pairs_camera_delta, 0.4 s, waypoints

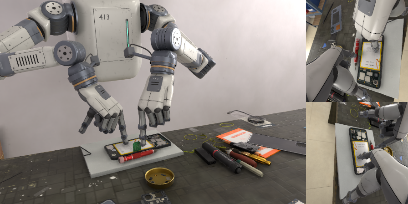R -130 88 620, -20 93 32, 96 25 -14, 71, tips 15 -12 123, 21 108 123, 5 40 64, -10 38 59, -21 38 54. L 5 65 609, 15 85 51, 40 -52 75, 70, tips 15 12 123, 21 -106 124, 5 -40 64, -10 -37 59, -21 -37 55. Camera 1034, -3 -96 -28

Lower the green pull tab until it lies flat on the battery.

R: position x=-5 y=+11 z=+4 rotation rx=+0.6 ry=-0.5 rz=+2.3 grip=-1 thumb thumb_x=+0 thumb_y=+0 thumb_z=+0 index index_x=+0 index_y=-2 index_z=+1 middle middle_x=+0 middle_y=+0 middle_z=+0 ring ring_x=+0 ring_y=+0 ring_z=+0 little little_x=+1 little_y=-1 little_z=+0 | L: position x=-13 y=+2 z=+2 rotation rx=-0.3 ry=-0.1 rz=+0.2 grip=-1 thumb thumb_x=+0 thumb_y=+0 thumb_z=+0 index index_x=+0 index_y=+0 index_z=+0 middle middle_x=+0 middle_y=+0 middle_z=+0 ring ring_x=-1 ring_y=-1 ring_z=+0 little little_x=+0 little_y=+0 little_z=+0
